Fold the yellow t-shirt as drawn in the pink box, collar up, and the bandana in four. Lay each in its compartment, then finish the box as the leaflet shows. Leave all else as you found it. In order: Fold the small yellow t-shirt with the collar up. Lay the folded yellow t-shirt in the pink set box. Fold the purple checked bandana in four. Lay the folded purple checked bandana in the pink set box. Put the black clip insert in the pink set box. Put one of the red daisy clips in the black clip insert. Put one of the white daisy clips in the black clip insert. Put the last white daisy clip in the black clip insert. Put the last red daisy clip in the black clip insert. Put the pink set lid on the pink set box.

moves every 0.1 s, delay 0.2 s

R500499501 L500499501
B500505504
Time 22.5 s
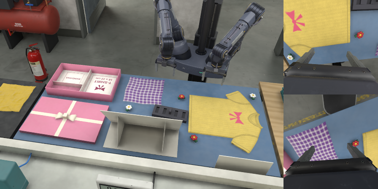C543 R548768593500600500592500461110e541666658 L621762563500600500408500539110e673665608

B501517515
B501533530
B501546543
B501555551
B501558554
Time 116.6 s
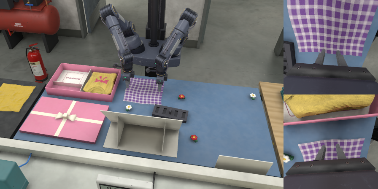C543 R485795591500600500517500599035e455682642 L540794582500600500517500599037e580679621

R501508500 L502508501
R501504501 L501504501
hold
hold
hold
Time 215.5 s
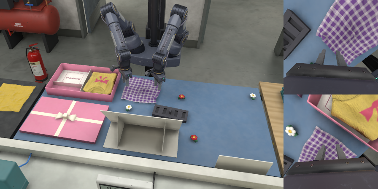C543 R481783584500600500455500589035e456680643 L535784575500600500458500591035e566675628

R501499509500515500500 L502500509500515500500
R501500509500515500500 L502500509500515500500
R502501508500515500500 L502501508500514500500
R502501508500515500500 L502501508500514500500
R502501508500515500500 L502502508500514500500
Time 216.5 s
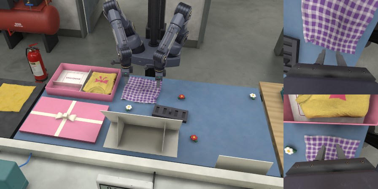C543 R482785592500600500507500600035e460676647 L537785582500600500507500600035e572674629

R501501503500504500500
hold
hold
R500499501
L500500501
R500502501500501500500 L500503500
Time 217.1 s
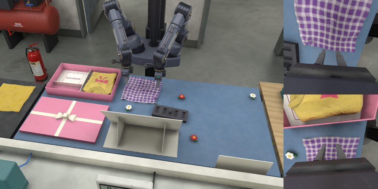C543 R483786593500600500517500599035e461675648 L537786584500600500517500599035e572673629

R500506501 L500506500500501500500
R500511502500501500500 L500510499
R500514502500501500500 L499514499500502501500
R500516502 L499516499
R501516502499502501500 L499516499500502500500
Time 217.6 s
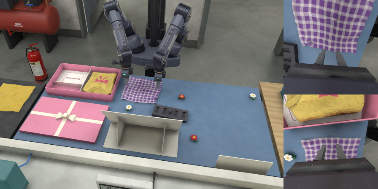C543 R483789593500600501518499598035e461676646 L537789583500600500517500598035e571675627

R501516502e508506491 L499516499
R501515502e507506491 L500515499499502500500
R500512502500501500500e503506492 L500512500
R499508502e501505494 L500508500
R500504501e501503496 L499504500
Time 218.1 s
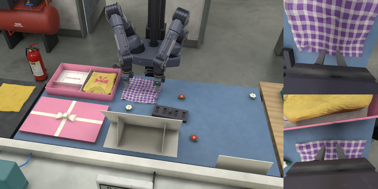C543 R483798594500600500520500598035e464679642 L536798582500600500521500598035e569679623

hold
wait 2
R500500501 L501500501
R500501501 L501501501
R500502501 L500502501
R500502501 L500502501
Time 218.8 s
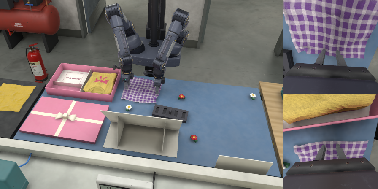C543 R483799594500600500521500598035e464680640 L536800582500600500521500598035e568680621

R500502501 L500502501
R500502501 L500502501
R500502501500500500494 L500503501500500500494
R500502501
R501503501 L500503501
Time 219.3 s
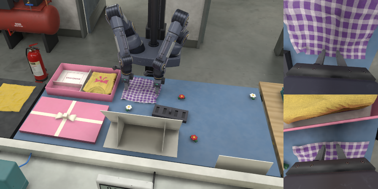C543 R483801594500600500521500598035e464681640 L536801582500600500521500598035e567681621

hold
R500502500
L500502501
R500502501500500500492 L500502501500500501491
hold
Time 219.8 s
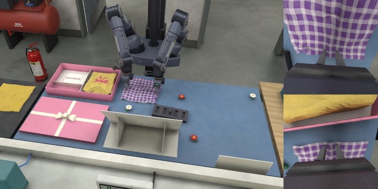C543 R483801594500600500521500598029e464681639 L536801582500600500521500598029e567681620

L501502501500500500503
R500502501500500500503
R500501501500500499496 L501501501500500500497
hold
L501502501
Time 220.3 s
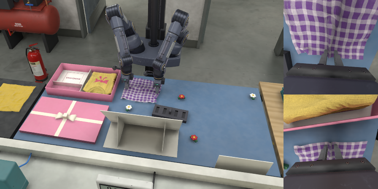C543 R483801594500600500521500598022e464681639 L536801582500600500521500598023e567681620

R501502501
L501502501500500500493
hold
R501502501500500500494 L500502501500500500496
hold
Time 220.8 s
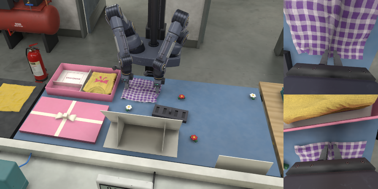C543 R483801594500600500521500598018e464681639 L536801582500600500521500598017e568681620

hold
hold
R500501501500500500494 L501502501500500500493
R500502501500500500494 L501502501500500500493
hold
hold
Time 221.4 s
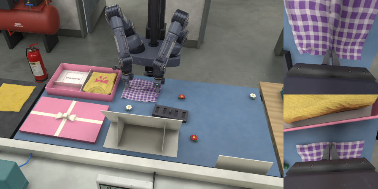C543 R483801594500600500521500598003e464681639 L536801582500600500521500598004e567681620

hold
hold
hold
L501503502
hold
L501502502
hold
hold
hold
hold
R500501502 L501503502
hold
R500502501
L501502502
hold
hold
hold
hold
L501503502
hold
hold
L501502502
hold
hold
hold
L501503502
hold
hold
L501502502
hold
hold
hold
L501503501
hold
hold
L501502502
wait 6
L500503501
hold
hold
L501502502
hold
hold
hold
hold
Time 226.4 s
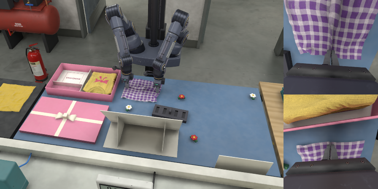C543 R483801594500600500521500598003e464681639 L536801582500600500521500598003e567681620

R501498502 L501498502
R501494503500499500500 L501494503500499500500
R501488504500498500500 L501488504500498500495
R501483504500497500500 L501483506500498500500
R501481505 L502481507500498500500
R501480506500498500500 L502480508
R501481507 L502481508500499500500
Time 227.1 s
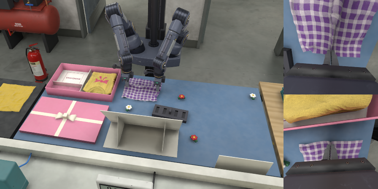C543 R483797595500600500519500598003e463679642 L537797583500600500519500598002e569678623

R501482508 L502482508
R502482509 L502482509
R502482509 L502482511
R502483509 L502483511
R502484511 L503483512
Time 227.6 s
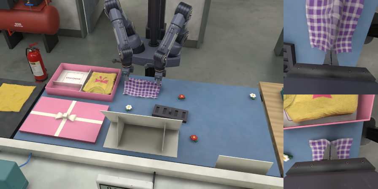C543 R483787598500600500517500599003e462673650 L537788587500600500517500598002e573673630

R502484512 L503484513
R503483512 L503483513
R503484513 L504484514
R503485513 L504485514
R502485514 L503485516
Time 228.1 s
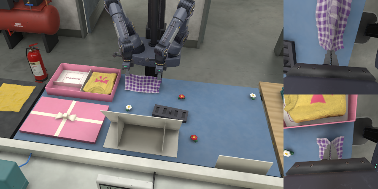C543 R484779603500600500517500598003e461669658 L539779593500600500517500598002e577668637

R503485515 L503485517
R503486516 L503486517
R503487515 L504488516
R502490512 L503490513
R502493509 L502493510
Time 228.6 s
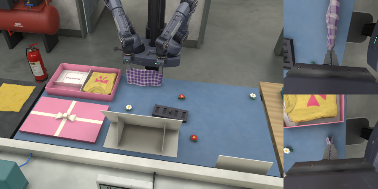C543 R486772610500600500517500599003e459665667 L540771601500600500517500598002e583664645

R501496506 L501496506
hold
hold
hold
hold
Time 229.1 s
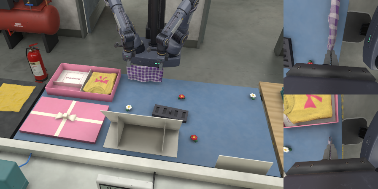C543 R486768614500600500517500598003e458664671 L541768605500600500517500598002e586663649

hold
hold
hold
hold
hold
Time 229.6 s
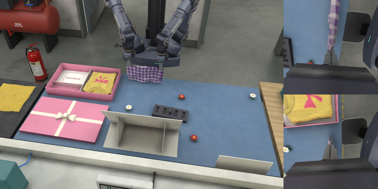C543 R486768614500600500517500598003e458664671 L541769605500600500517500598002e586663649

hold
R500502499501500500500 L500501499502500500500
R500504496503500499500 L499504496504500499500
R499507492506500499500 L499507492506500499500
R498510490507500499500 L498509490507500499500
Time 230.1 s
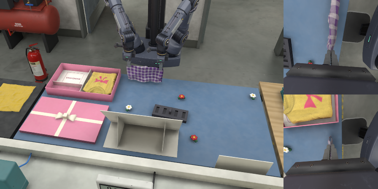C543 R486769614500600501517499598003e459664671 L541769604500600502517498598002e585663649

R498511489508500499500 L498510489508500499500
R498511489508500498500 L498511489508500498500
R498510488507500498500 L498510488507500498500
R498510488506500499500 L498510487506500499500
R498510488505500500495 L498510487505500499500
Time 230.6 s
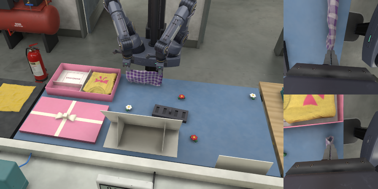C543 R486774608503599515517485597003e460668659 L540774599503599515517485597002e580667638

R498510487505500499500 L498510487505499499500
R497510486505500499500 L498510487505500499500
R497510486505500499500 L498510487505500499500
R498510487505500499500 L498510487505500499500
R498509487504500499500 L498509487504500499500
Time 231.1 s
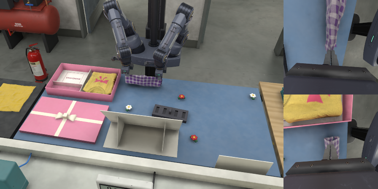C543 R484780601504597524517475595002e460675647 L539779591504597525517475595002e574674628

R498509487504500499500 L497509487504500500500
R498509487504500500500 L497510487504500500500
R498511487504500500500 L498511487504500499500
R498511487504500499500 L498511487504500499500
R498511488503500499500 L498510488503500499500
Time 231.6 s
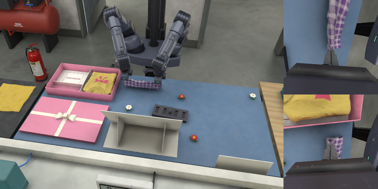C543 R483785594505595532516467593002e461683638 L537785584505594532516467593002e570682619

R498510488503500499500 L498510488503500500500
R498511488503500500500 L498511488503500500500
R497512488503500500500 L499512488503500499500
R498512488503500500500 L498512488503500499500
R498511489502500499500 L498511489
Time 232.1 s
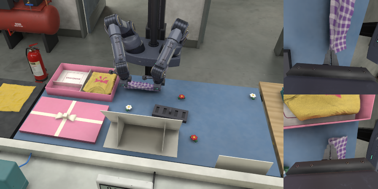C543 R482791587507592538516461591002e462693630 L536791577506592538516461591002e567691612

R498511489502500499500 L498511489502500500500
R498510490502500500500 L498510490502500500500
R499509492 L499509492502500500500
R499506495501500500500 L499506495
L500503498
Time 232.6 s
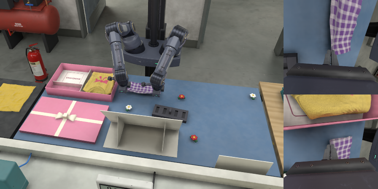C543 R481797581507590542516457589002e463702623 L535797571507590542516457589002e564701606

R500500500
hold
hold
R500499501500500500510 L500499501501500499510
R500499501500500500508 L500499501501500499508
L500499501500500500500
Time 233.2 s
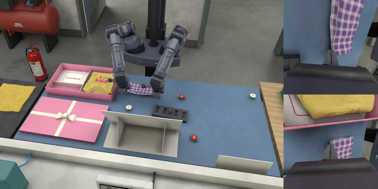C543 R481798580508590542516457589002e464705622 L535798570507590543516457589002e563704604

R500499500500500500506 L501499500499500500513
L501499500500500500500
R500499500500499500508 L500499500500500500508
hold
R500497499500500500503 L500497499500500500510
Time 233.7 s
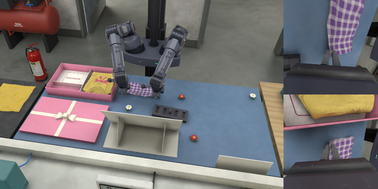C543 R480798579508590543515457589011e464705621 L535798570508590543515456589010e563704604

R499491494 L499491494
R499485489 L498485489500499500511
R499482490499499500500 L498481491499499500500
R500482494498497499503 L499481497497497499500
R501482498495494498500 L499482504493494498500e499478512
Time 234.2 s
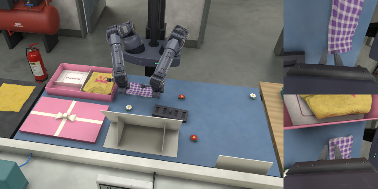C543 R480794576507590543515457589020e465706621 L534794566507590543515456589021e562705604

R503483500493491498500 L499484508490491498504
R504485500491488497500 L498486510488488498500
R505489499491486497503 L499489510489486498500
R505494499492486496500 L498493510490486497500
R506497500494487497500 L498496510492487497500
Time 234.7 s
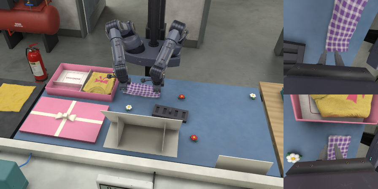C543 R481786575506594534500466594026e464699625 L534786569505595531500469595025e563693611

R505499501495488497500 L496499511494488498500
R506499500495488497503 L496499511495487498503
R506499500496488497500 L496499512495487498500
R507499500496487497500 L495499513495487499505
R507499500496487497500 L495500514495487499500
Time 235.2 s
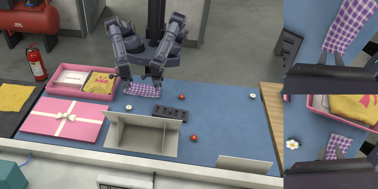C543 R484785574504597525477477594029e463695628 L532785574504598519476482595025e563684618

R508499501496486498500 L494499514495486499500
R508500501497486498500 L493499514496486499500
R509499501497486498503 L493499514496486499500
R508499500497486497500 L494500514497485499500
R508499500497486498504 L493499514497485499503
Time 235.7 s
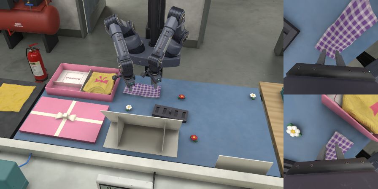C543 R488785574503598520454484587029e463693629 L529785580502599512454490588030e561678625

R509500500497486498500 L492499514497485499500
R510499501497486498500 L492499514496486499500
R509499501497486498500 L492499515497486500500
R510499500498485498500 L492499514497485500500
R510500500498485498500 L492500513497485500500
